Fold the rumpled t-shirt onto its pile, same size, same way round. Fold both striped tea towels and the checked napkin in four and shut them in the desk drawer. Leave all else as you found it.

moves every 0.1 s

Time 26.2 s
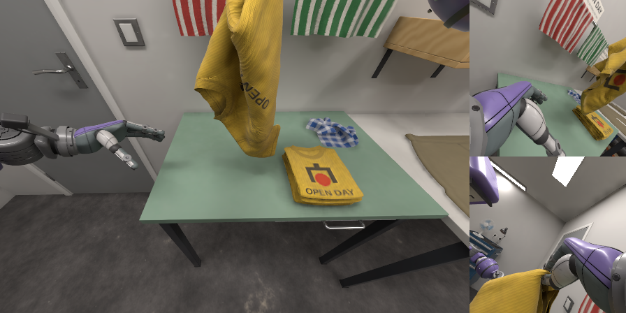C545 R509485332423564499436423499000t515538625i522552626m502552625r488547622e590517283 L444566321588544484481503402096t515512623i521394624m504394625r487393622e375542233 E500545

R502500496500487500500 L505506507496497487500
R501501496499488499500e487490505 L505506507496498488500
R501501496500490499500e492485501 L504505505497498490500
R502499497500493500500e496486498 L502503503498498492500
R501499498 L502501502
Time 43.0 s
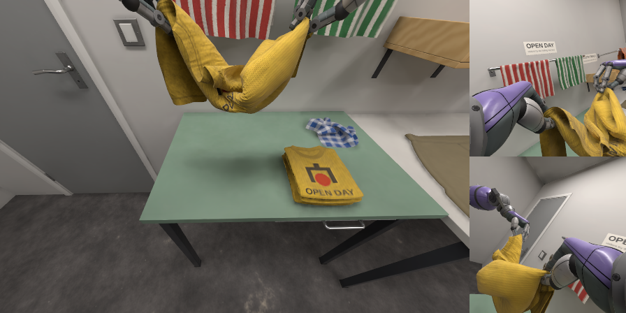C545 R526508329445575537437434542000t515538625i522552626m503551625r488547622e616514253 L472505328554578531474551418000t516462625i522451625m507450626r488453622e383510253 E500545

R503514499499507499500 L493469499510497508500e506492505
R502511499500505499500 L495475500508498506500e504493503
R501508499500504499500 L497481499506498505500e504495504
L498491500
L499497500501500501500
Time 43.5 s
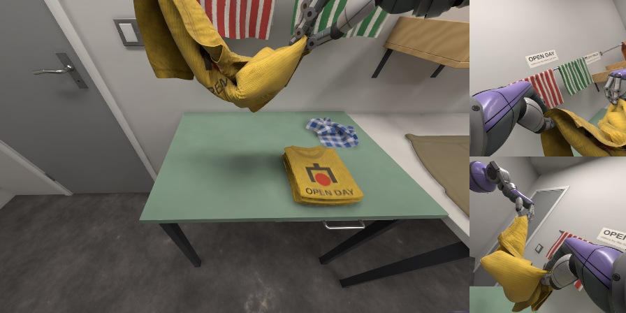C545 R527513328450577540440436548000t515538625i522552626m503551625r488547622e617514250 L469493329544579543471557423000t516462625i522451625m507450626r488453622e385507255 E500545

R500500500
hold
hold
L500500500
hold
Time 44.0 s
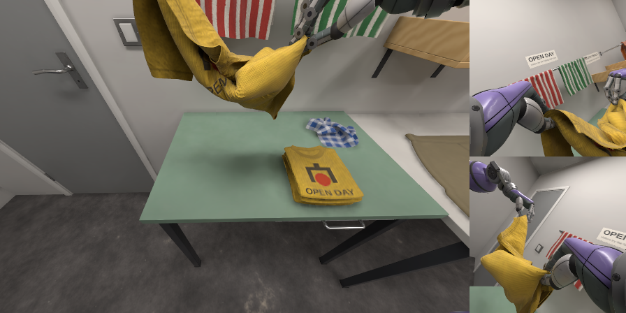C545 R527513328450577540440436548000t515538625i522552626m503551625r488547622e617514249 L469493329544579543471558424000t516462625i522451625m507450626r488453622e385507255 E500545

hold
hold
hold
hold
hold
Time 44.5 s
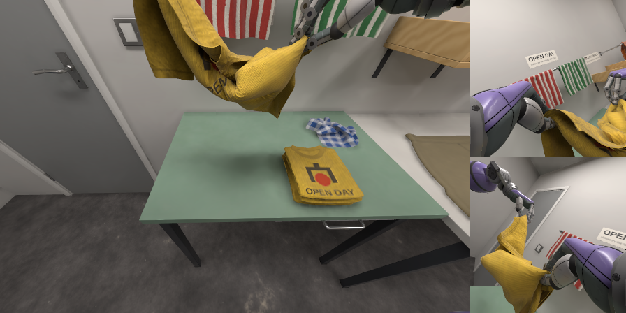C545 R527513328450577540440436548000t515538625i522552626m503551625r488547622e617514249 L469493329544579543471558424000t516462625i522451625m507450626r488453622e385507255 E500545

hold
hold
hold
hold
hold
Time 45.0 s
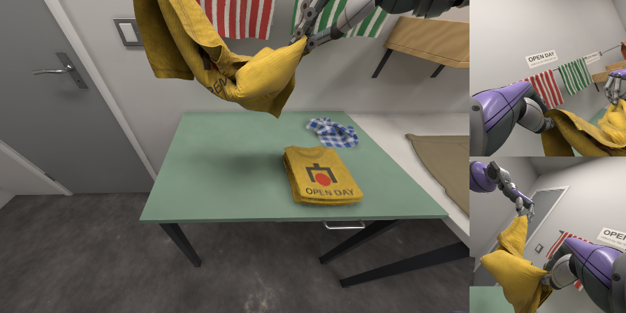C545 R527513328450577540440436548000t515538625i522552626m503551625r488547622e617514249 L469493329544579543471558424000t516462625i522451625m507450626r488453622e385507255 E500545

hold
hold
hold
hold
hold
Rt503526487i497485493m502496497r499507501
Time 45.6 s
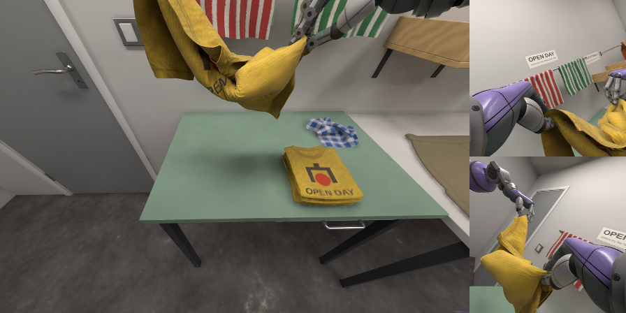C545 R527513328450577540440436548000t515538625i522552626m503551625r488547622e617514249 L469493329544579543471558424000t516462625i522451625m507450626r488453622e385507255 E500545

Rt501501497i499506499m501512500r499519501
Rt500481499i500524500m501520500r499527500
Rt501475500i502521500m501524500r500524499
Rt500475501i501520499m501518500r501514499
Rt500489500i500508499m500509500r501507499
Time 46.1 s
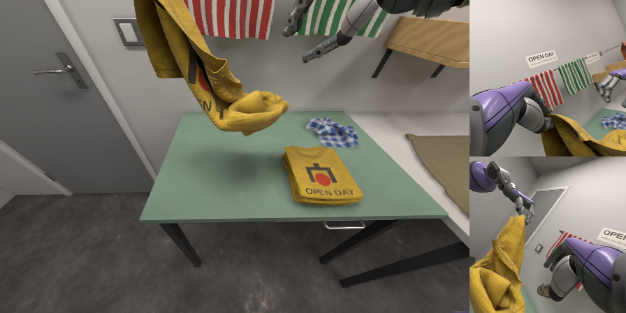C545 R527513328450577540440436548043t515518624i521575626m504576625r487576622e617514249 L469493329544579543471558424000t516462625i522451625m507450626r488453622e385507255 E500545

Rt500498500i500503499m500502500
hold
hold
hold
hold
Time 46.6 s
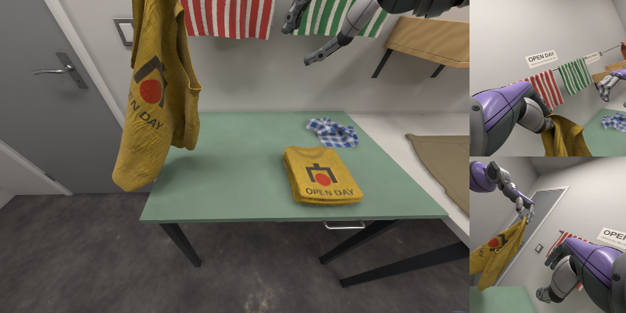C545 R527513328450577540440436548047t515515624i521578625m504578625r487579621e617514249 L469493329544579543471558424000t516462625i522451625m507450626r488453622e385507255 E500545

hold
hold
hold
hold
R504501499497500501500t500496500i500505500m500505500r500504500
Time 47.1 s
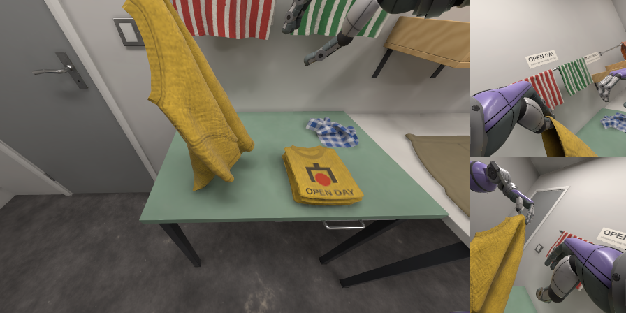C545 R527513328450577540440436548047t515515624i521578625m504578625r487579621e617514249 L469493329544579543471558424000t516462625i522451625m507450626r488453622e385507255 E500545

R509502498494501503500t500490500i500510500m500510500r500510500
R514503497491501504500t500485500i500515500m500515500r500515500
R517505496488501505500t500483500i500516500m500516500r500517500
R515506497487500505500r500511500
R511507498488500505500
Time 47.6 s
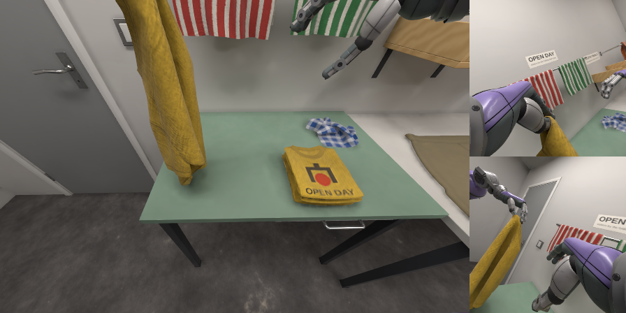C545 R534515326445579527445441559085t515497624i521597625m504597625r487598622e619516246 L469493329544579543471558424000t516462625i522451625m507450626r488453622e385507255 E500545

R508507499488500506500
R507509500488500507500
R506511500488500507500
R505511500488500508500
R505512499488500508500
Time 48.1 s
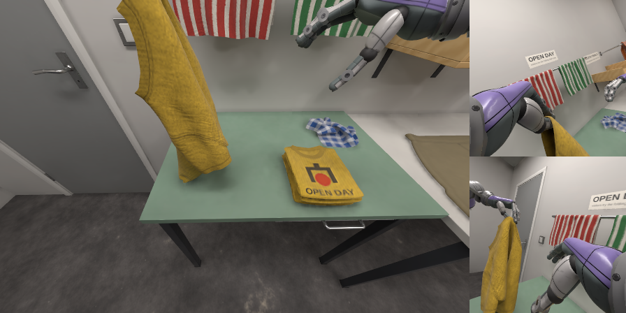C545 R537519325435575510452449571088t515495624i521598625m504598625r487599622e620519246 L469493329544579543471558424000t516462625i522451625m507450626r488453622e385507255 E500545

R505513499489500507500
R505515500488500507500
R504516500488500507500
R503517500488500507500
R503517500489500507500
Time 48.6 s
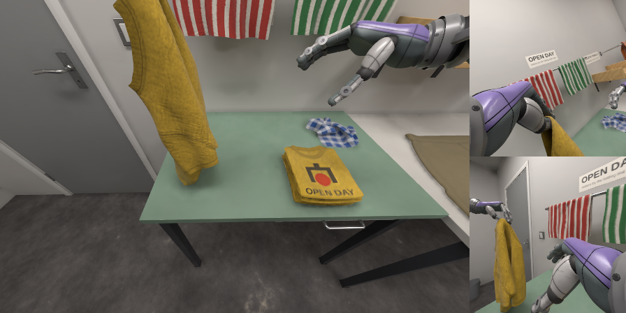C545 R539527325426567495458460581088t515495624i521598625m504598625r487599622e620522245 L469493329544579543471558424000t516462625i522451625m507450626r488453622e385507255 E500545

R503519500488500508500
R503520501488500508500
R502521501488500507500
R502521500489499507500
R502523500488499507500
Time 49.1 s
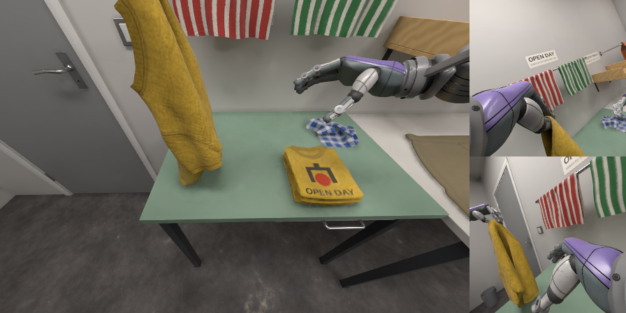C545 R540537324417553482463473589088t515495624i521598625m504598625r487599622e620526246 L469493329544579543471558424000t516462625i522451625m507450626r488453622e385507255 E500545

R501523500489500507500
R500519501491500506500
R500515501493500504500
R500508500496500502500
hold
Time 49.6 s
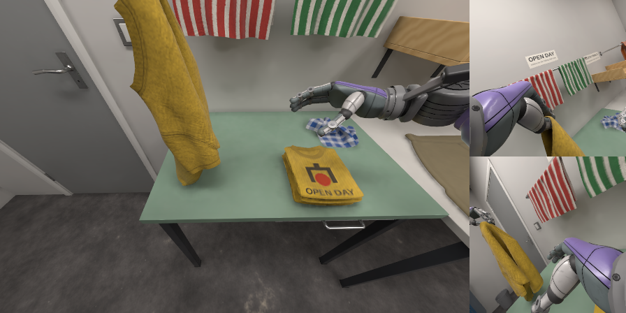C545 R540545324413542474464483592088t515495624i521598625m504598625r487599622e620529247 L469493329544579543471558424000t516462625i522451625m507450626r488453622e385507255 E500545

hold
hold
hold
hold
hold
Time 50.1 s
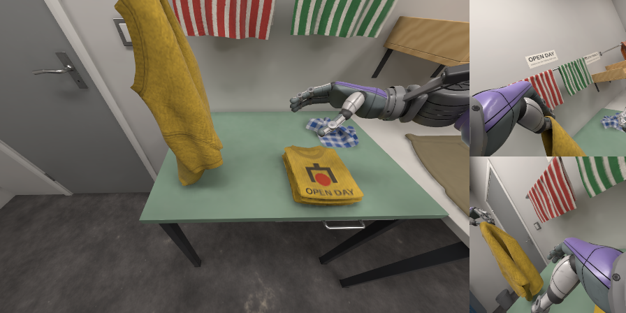C545 R540545324413542474464483592088t515495624i521598625m504598625r487599622e620529247 L469493329544579543471558424000t516462625i522451625m507450626r488453622e385507255 E500545

hold
hold
hold
hold
hold
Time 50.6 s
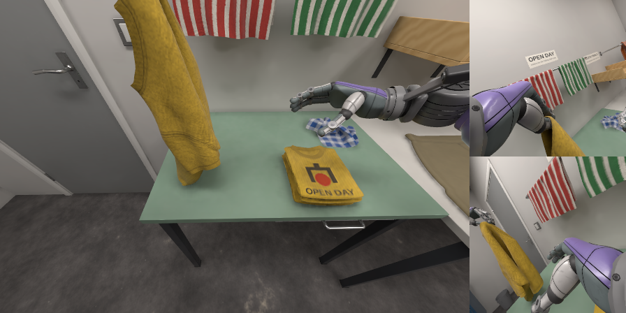C545 R540545324413542474464483592088t515495624i521598625m504598625r487599622e620529247 L469493329544579543471558424000t516462625i522451625m507450626r488453622e385507255 E500545

hold
hold
hold
hold
hold
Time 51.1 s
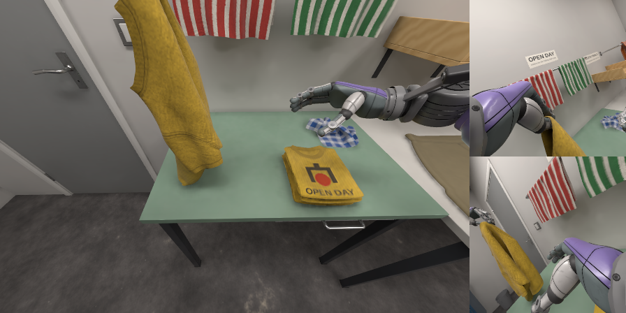C545 R540545324413542474465483592088t515495624i521598625m504598625r487599622e620529247 L469493329544579543471558424000t516462625i522451625m507450626r488453622e385507255 E500545

hold
hold
hold
hold
hold
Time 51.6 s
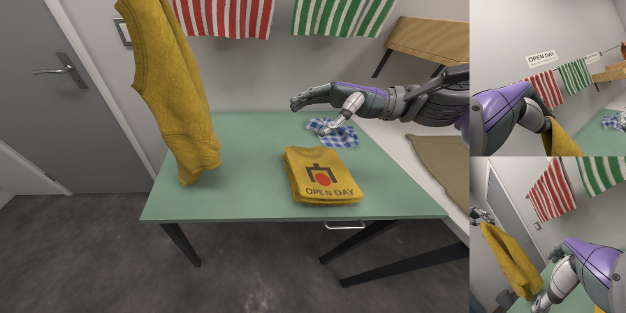C545 R540545324413542474464483592088t515495624i521598625m504598625r487599622e620529247 L469493329544579543471558424000t516462625i522451625m507450626r488453622e385507255 E500545

hold
hold
hold
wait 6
L501499501500499502500
L503499502499499505500
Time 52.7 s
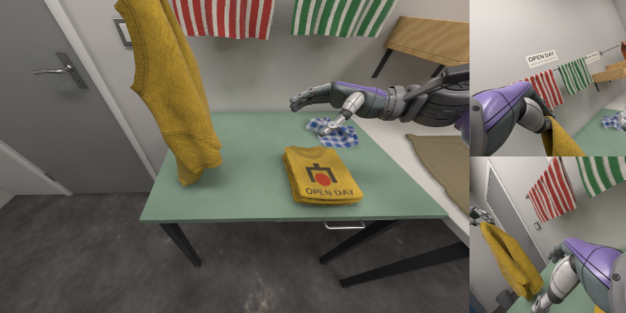C545 R540545324413542474464483592088t515495624i521598625m504598625r487599622e620529247 L469493329543579543471557424000t516462625i522451625m507450626r488453622e386507255 E500545

L505498503499499508500
L506498503499498509500e513492515
L507497503499498510500e514492516
L507498504499498511500
L507497504499498511500e515489513
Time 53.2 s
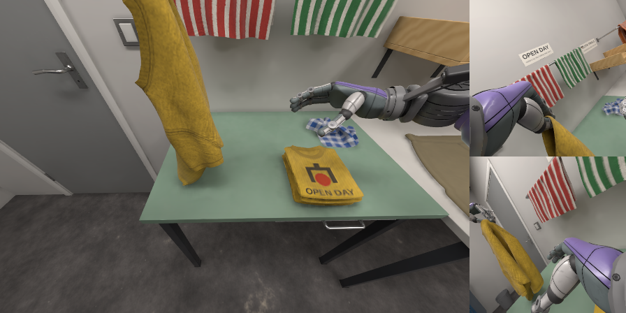C545 R540545324413542474464483592088t515495624i521598625m504598625r487599622e620529247 L472492330528586542464550421000t516462625i522451625m507450626r488453622e392502262 E500545

L507497504499498511500e516492515
L507498504499498510500
L507498504499498510500
L507498504499498511500e517489511
L507498503499498511500e519492514
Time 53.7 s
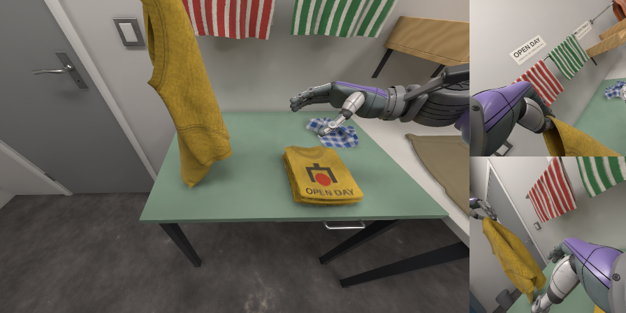C545 R540545324413542474464483592088t515495624i521598625m504598625r487599622e620529247 L474491333509591541458541419000t516462625i522451625m507450626r488453622e400497269 E500545

L507498504499498511500e519492512
L507498504499498510500
L507498504499498510500e519491509
L507498504499498511500e521494512
L508499504499498511500
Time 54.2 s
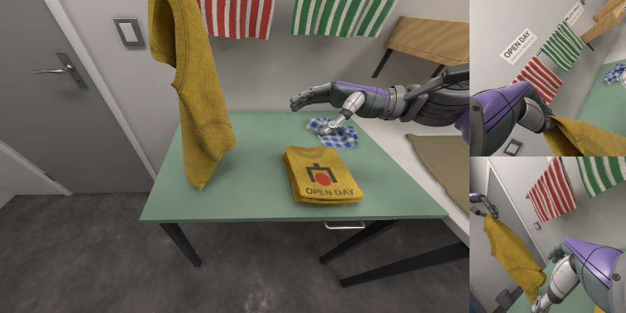C545 R540545324413542474464483592088t515495624i521598625m504598625r487599622e620529247 L477490335490592539454530417000t516462625i522451625m507449626r488453622e411493274 E500545

L508499504499498511500
L507498504499498510500
L507498504499498511500
L507499504499498511500
L507499504499498510500
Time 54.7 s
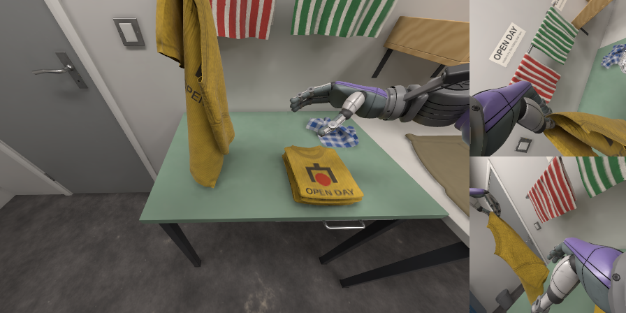C545 R540545324413542474464483592088t515495624i521598625m504598625r487599622e620529247 L481489337471588536452519414000t516462625i522451625m507449626r488453622e421487277 E500545

L505499503499498508500
L504499502500499506500
hold
L500499500500500501500
L500500500
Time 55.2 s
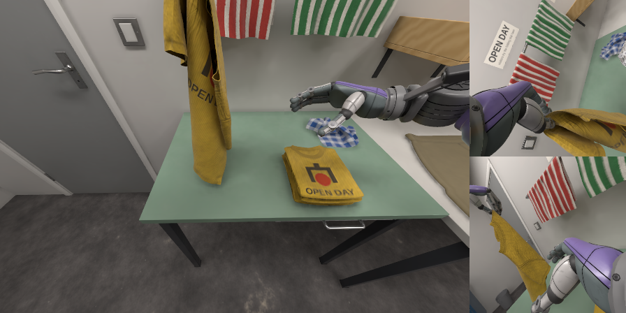C545 R540545324413542474464483592088t515495624i521598625m504598625r487599622e620529247 L482489338462586535452514413000t516462625i522451625m507449626r488453622e426485277 E500545

hold
hold
hold
hold
hold
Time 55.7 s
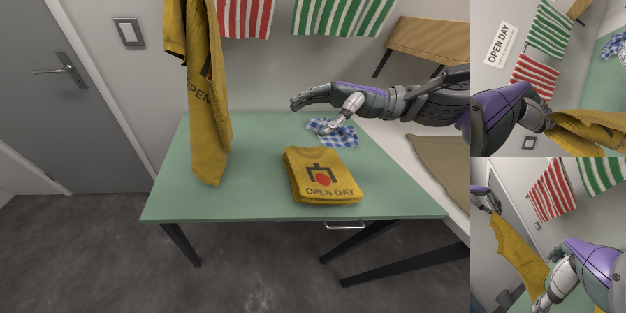C545 R540545324413542474464483592088t515495624i521598625m504598625r487599622e620529247 L482489338462586535452514413000t516462625i522451625m507449626r488453622e426485278 E500545

hold
hold
hold
hold
hold
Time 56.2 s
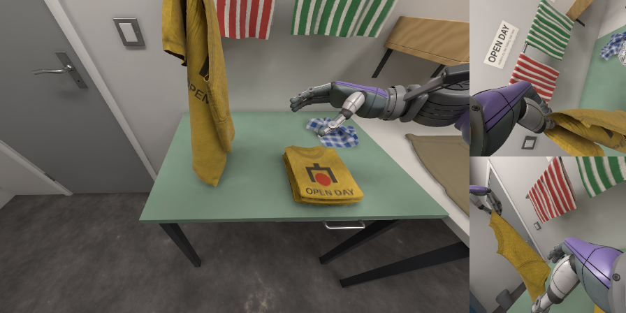C545 R540545324413542474464483592088t515495624i521598625m504598625r487599622e620529247 L482489338462586535452514413000t516462625i522451625m507449626r488453622e426485278 E500545

hold
hold
hold
hold
hold
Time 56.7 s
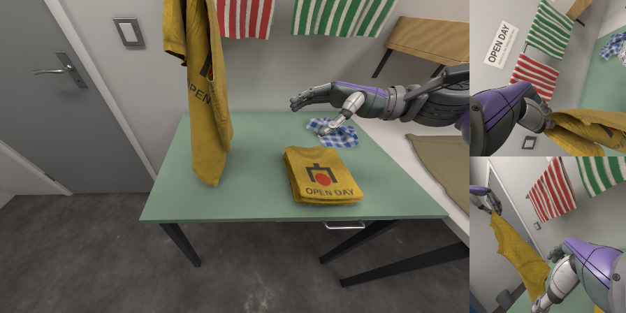C545 R540545324413542474464483592088t515495624i521598625m504598625r487599622e620529247 L482489338462586535452514413000t516462625i522451625m507449626r488453622e426485278 E500545

hold
hold
hold
hold
L501500502500498500500
L503500504500496499500
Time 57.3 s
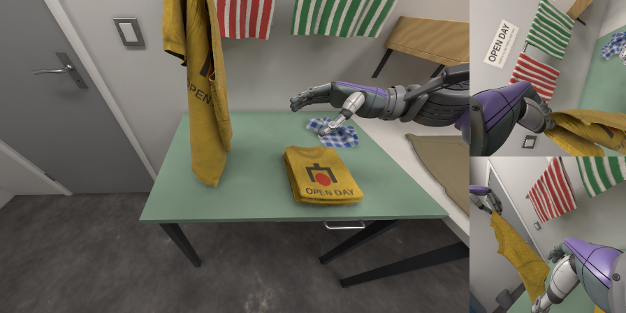C545 R540545324413542474464483592088t515495624i521598625m504598625r487599622e620529247 L482489338462586535453514413000t516462625i522451625m507449626r488453622e427485278 E500545

L505500506501493499500
L505501508501491499500
L506501509501490499500
L506501509502490499500
L506501509502490500500
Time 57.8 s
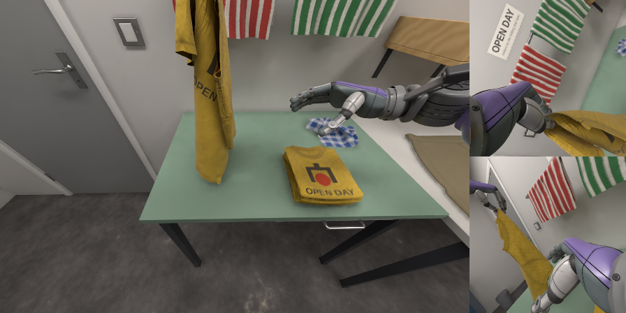C545 R540545324413542474464483592088t515495624i521598625m504598625r487599622e620529247 L485489342458586529469517406000t516462625i522450625m507449626r488453622e434483279 E500545

L506501509501490500500
L507500509501490499500
L506500509501490499500
L506501508501490499500
L506501509502490499500
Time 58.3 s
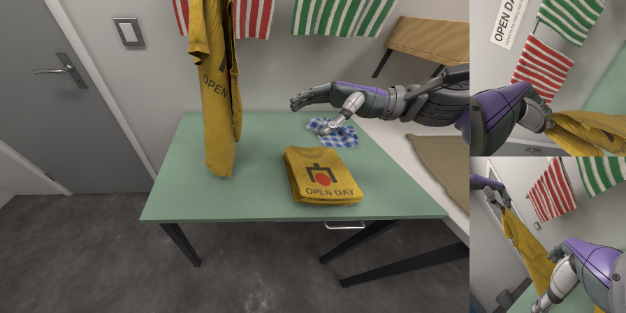C545 R540545324413542474464483592088t515495624i521598625m504598625r487599622e620529247 L488490347455586522488519403000t516462625i522450625m507449626r488453622e445482280 E500545

L506501509502490499500
L506501509501490499500
L505501507501492500500
L503500505501495500500
R500500500 L501500503501497500500
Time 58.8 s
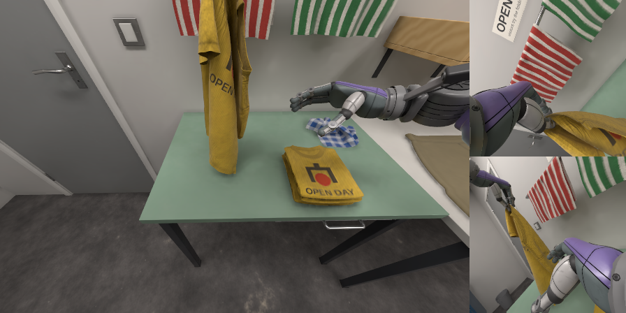C545 R540545324413542474464483592088t515495624i521598625m504598625r487599622e620529247 L490490350453586518501521402000t516462625i522450625m507449626r488453622e455483281 E500545

hold
hold
hold
hold
hold
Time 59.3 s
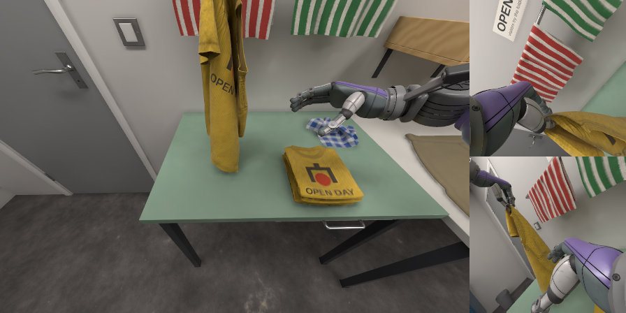C545 R540545324413542474464483592088t515495624i521598625m504598625r487599622e620529247 L490490350452586518502521402000t516462625i522450625m507449626r488453622e456483281 E500545

hold
hold
R502501499499500499500
R503501498498501498500
R504501497498501498500
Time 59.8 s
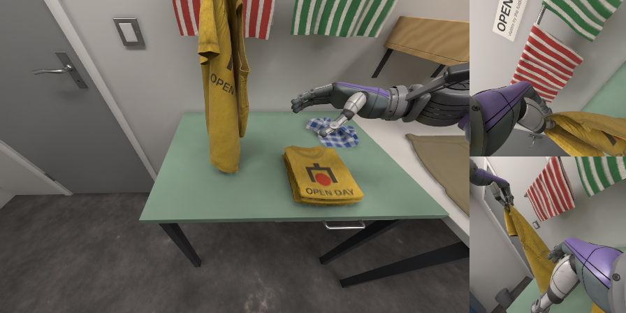C545 R541546324413543474465485592088t515495624i521598625m504598625r487599622e620528246 L490490350452586518502521402000t516462625i522450625m507449626r488453622e456483281 E500545

R504501497497501497500
R506501496496502496500
R507501496496503496500
R509502495496503496500e503493491 Le499500500
R510503495495504495500e502493490
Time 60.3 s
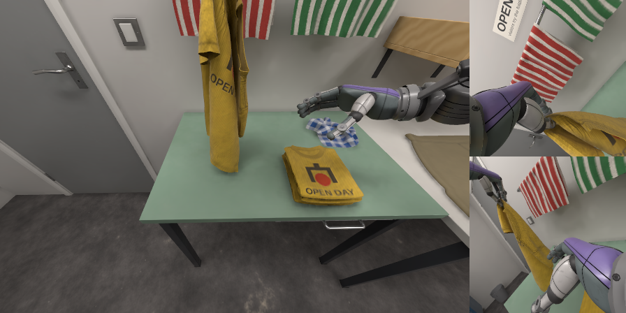C545 R545547322415547475468494595088t515495624i521598625m504598625r487599622e621527243 L490490350452586518502521402000t516462625i522450625m507449626r488453622e455483281 E500545

R511503494494505495500e503494489 Le500500500
R512504494493505495500e502495488
R514503494493506495500e503496487 Le500497497
R514504494493507495500e503498486
R514505493493508496500e502500484
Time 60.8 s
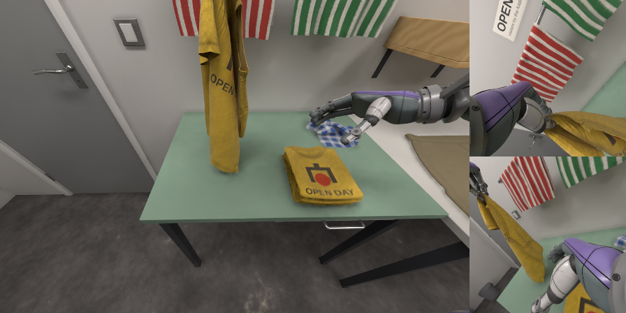C545 R552549319417551478480508598088t515495624i521598625m504598625r487599622e623525236 L490490350452586518502521402000t516462625i522450625m507449626r488453622e455482280 E500545

R514506494492509497500e502502485
R513506494492510497500e502504485
R512506494492510497500e502506486
R511507495493510498500e502508487
R509507496493511500500 L500500500
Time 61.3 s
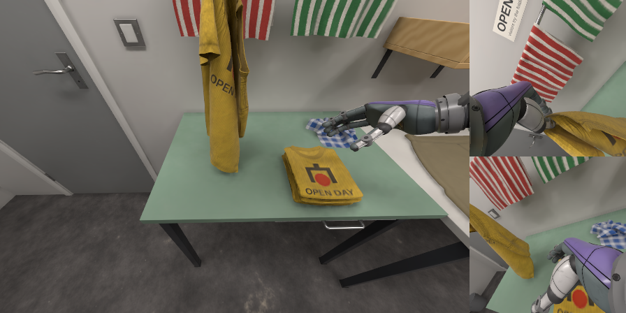C545 R558553316416552487499523597088t515495624i521598625m504598625r487599622e625527229 L490490351452586518502521402000t516462625i522450625m507449626r488453622e455482280 E500545

R506507497493511501500
R504507498493510501500e500509492
R501506500494510502500e500508495
R497505501494510502500e500506497
R494504503495510503500e499502499
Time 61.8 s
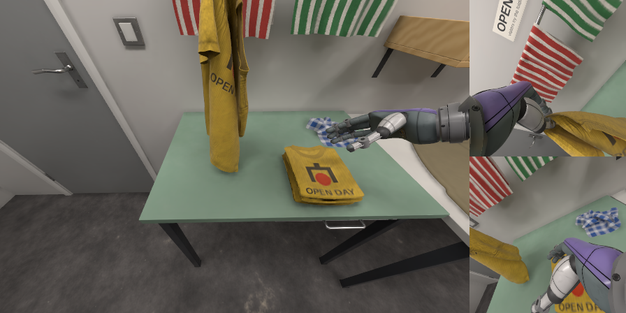C545 R558555316413548497516534592088t515495624i521598625m504598625r487599622e625531224 L490490350452586518502521402000t516462625i522450625m507449626r488453622e456482280 E500545

R490503504496509504500e499498502
R487502505496508504500e500494505
R485501506497507503500e500490508
R483500507498507502500e493553516 Le499499500
R481498507499506501500e492561518 Le500499500
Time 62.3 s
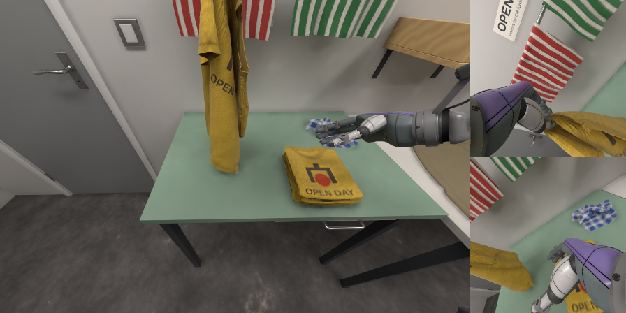C545 R553556319410544506525540588088t515495624i521598625m504598625r487599622e625529227 L490490350452586518502521402000t516462625i522450625m507449626r488453622e455482280 E500545

R477498508500506500500e489573525 Le500500500
R472496510502507499500e485584531 Le500500500
R470495512503507498500e481590536 Le500500500
R475493511505505497500e479590534 Le500500500
R482492508506504495500e479584530 Le500500500
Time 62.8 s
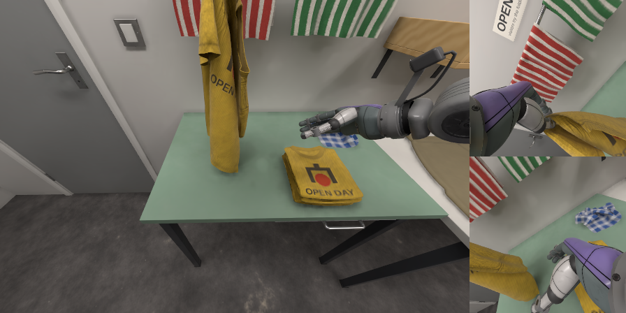C545 R541555325414548514534535587088t515495624i521598625m504598625r487599622e623531238 L490490350452586518502521402000t516462625i522450625m507449626r488453622e455482280 E500545

R487492506507503494500e482573526 Le500500500
R487490507508503494500e485560525 Le500500500
R488489507508503494500e496485514
R489489506507502494500 L500500500
R490487506507502494500
